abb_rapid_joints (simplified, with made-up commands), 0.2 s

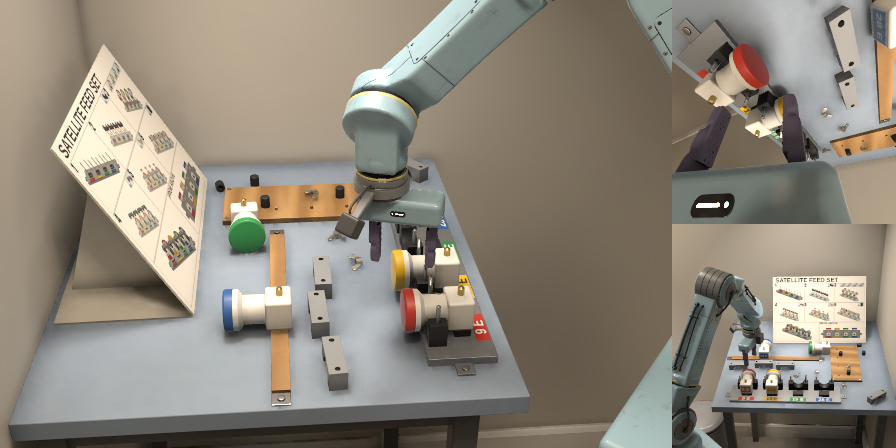R joints -6 31 19 108 -28 50 86, 512 161 127, 0 -1 -100, 92 40 -1, 58. Torso joints 511. Base. Camera -3 929 692, 53 -69 -49, -80 -61 -1
MoveAbsJ [-5.8,31.3,18.9,108.1,-27.8,50.4,86.2], v10, fine, tool0;
g_MoveTo 58.3;
Set_torso [511.5];
Set_base [0.0,0.0,0.0];

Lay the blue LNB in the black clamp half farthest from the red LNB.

MoveAbsJ [-4.4,35.3,23.8,101.8,-33.7,55.0,65.1], v200, fine, tool0;
Set_base [0.0,0.1,0.0];
